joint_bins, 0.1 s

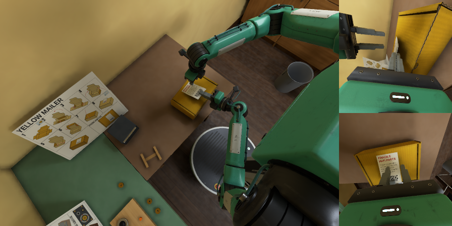R joints 52 27 -77 104 56 -93 65, 492 -67 942, -1 -1 -100, 12 -99 1, 30. L joints -9 0 -57 100 -74 -66 -14, 418 -52 910, 93 11 -34, -34 -4 -94, 0. Torso joints 811. Base. Camera 267 288 1694, 24 -18 -95, -72 -70 -6

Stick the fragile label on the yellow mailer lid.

126 125 127 123 126 131 127 70 128 128 128 125 126 129 132 0 128 128 128 128
